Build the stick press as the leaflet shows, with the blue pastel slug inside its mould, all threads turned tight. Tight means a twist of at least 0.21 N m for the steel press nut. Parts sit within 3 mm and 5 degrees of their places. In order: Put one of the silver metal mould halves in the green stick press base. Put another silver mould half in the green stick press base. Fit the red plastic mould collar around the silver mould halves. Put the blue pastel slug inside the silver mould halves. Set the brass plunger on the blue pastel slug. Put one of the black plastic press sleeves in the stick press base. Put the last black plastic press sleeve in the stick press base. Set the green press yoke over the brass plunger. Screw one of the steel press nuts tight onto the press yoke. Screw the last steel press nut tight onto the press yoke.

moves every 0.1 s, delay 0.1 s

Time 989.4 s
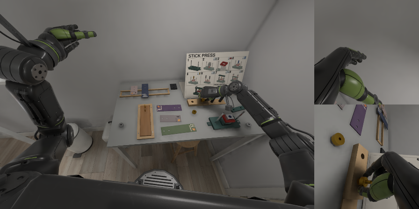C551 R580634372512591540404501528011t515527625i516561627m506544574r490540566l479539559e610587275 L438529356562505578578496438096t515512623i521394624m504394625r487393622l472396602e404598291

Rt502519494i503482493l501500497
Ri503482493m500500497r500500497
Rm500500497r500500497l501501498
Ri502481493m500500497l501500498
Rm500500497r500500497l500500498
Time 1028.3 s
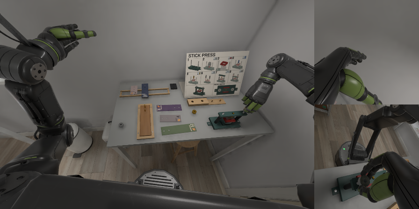C551 R618607332502600501438502422019t515528624i524563625m506562625r489543556l478542551e615551282 L438529356562505578578496438096t515512623i521394624m504394625r487393622l472396602e404597291

hold
Ri498491497
R498500499500501499500
R498503499498501498500
R499504499
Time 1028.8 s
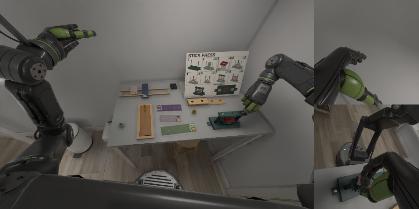C551 R618607332502600501438502421019t515528624i524563625m506562625r489543556l478542551e615551282 L438529356562505578578496438096t515512623i521394624m504394625r487393622l472396602e404597291

R499504499
R499504498
R499503498
R500502499
R499500499
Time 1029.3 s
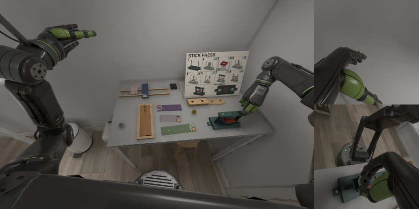C551 R618610332503600499438501422019t515528624i524563625m506562625r489543556l478542551e614552283 L438529356562505578578496438096t515512623i521394624m504394625r487393622l472396602e404597291

hold
hold
R499499499
R499501499
R499502499
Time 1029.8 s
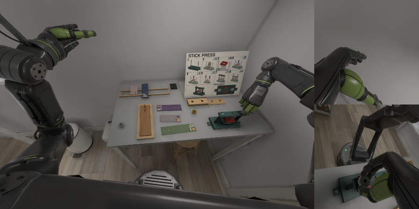C551 R618611332503600499438502422019t515528624i524563625m506562625r489543556l478542551e614553283 L438529356562505578578496438096t515512623i521394624m504394625r487393622l472396602e404597291

R499501499501500500500
hold
hold
R499501499500511501500t502517495i498491497
R499501499501525501500t502520494i498490497m500492497e509501489
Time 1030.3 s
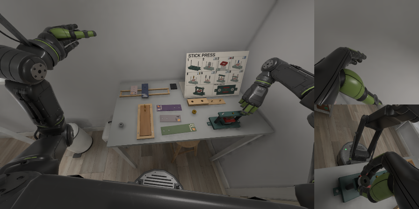C551 R618611332503600500436502423019t515528624i524563625m506562625r489543556l478542551e614553283 L438529356562505578578496438096t515512623i521394624m504394625r487393622l472396602e404597291

R500500499501540501500
R500500499501551501500
R500500498501555500500i498489497e529500456
R500500498501557500500
R500501498501557501500
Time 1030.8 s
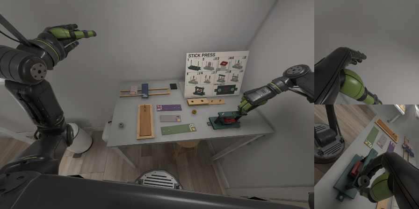C551 R618611332503600500400503497019t514528624i524563625m506562625r489543556l478542551e625553268 L438529356562505578578496438096t515512623i521394624m504394625r487393622l472396602e404597291

R500501499501556501500e518495448
R499501499500553501500
R499501498500548500500
R499501498501543500500
R499501498501539500500
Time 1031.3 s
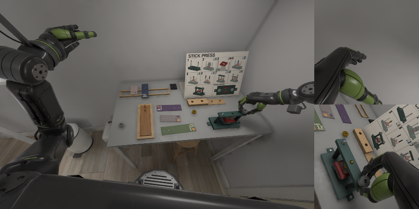C551 R619612333502600500442501581019t514528624i524562625m506562625r489543556l478542551e633552243 L438529357562505578578496438096t515512623i521394624m504394625r487393622l472396602e404598291

R499501498500536501500
R499502498500536501500t505520494
R499502498500536500500
R498501498500535499500
R498501498500536500500
